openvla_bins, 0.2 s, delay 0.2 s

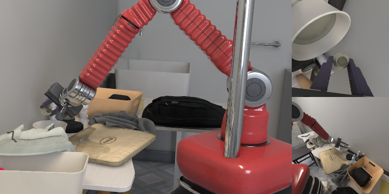R -368 46 1557, -58 24 78, -68 -67 -30, 34. Camera 498, 4 -98 -21

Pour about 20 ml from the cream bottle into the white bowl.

128 128 128 128 128 128 56
